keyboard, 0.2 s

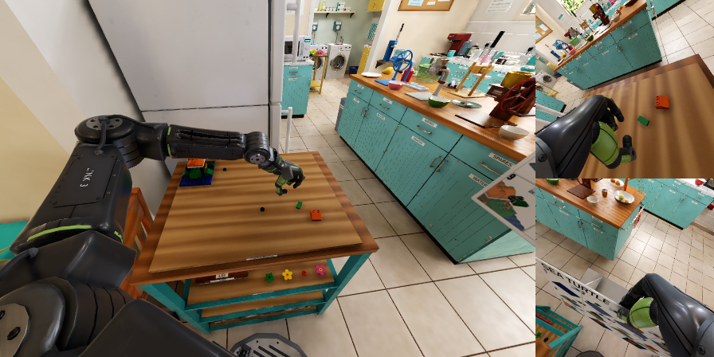R 643 71 131, -35 91 23, 93 32 18, 0, tips 14 40 125, 18 53 126, 4 53 126, -13 52 121, -27 52 109. L 73 432 426, 4 100 -3, -83 1 -56, 15, tips 17 -26 107, 17 -68 107, 7 -44 74, -10 -40 66, -21 -39 59. Base. Head 24 41. Camera 1360, 0 66 75, 100 0 0

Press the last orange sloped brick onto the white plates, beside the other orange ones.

L> d22 f2 s11 e8 j1 x1
